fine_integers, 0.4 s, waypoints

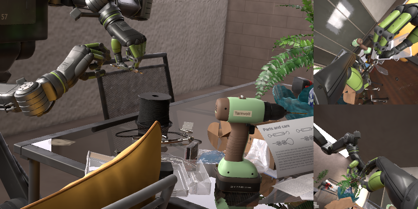R 535 -78 250, 16 97 -20, 4 19 98, 24, tips 15 28 124, 24 66 125, 6 67 126, -10 40 66, -21 39 60. L 551 13 225, 16 10 -98, -98 17 -14, 3, tips 18 -33 106, 18 -58 108, 7 -45 63, -10 -43 56, -22 -42 51. Camera 1435 -1062 481, -57 78 -24, 80 60 7
53490,-7831,25010,2027,23477,19210,2377,1487,2756,12434,2374,6613,12550,597,6652,12560,-994,4006,6587,-2136,3921,5957,55091,1311,22508,-19120,22529,-368,331,1772,-3330,10634,1843,-5848,10782,676,-4473,6252,-1006,-4340,5572,-2206,-4210,5105

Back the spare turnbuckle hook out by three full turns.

53707,-7848,24840,2034,23502,19191,2392,1499,2783,12445,2381,6603,12546,595,6610,12535,-1002,4008,6625,-2110,3924,6012,55018,1310,22455,-19106,22570,-345,0,1819,-3571,10447,1927,-5374,10553,676,-4475,6243,-1016,-4365,5547,-2152,-4171,5103
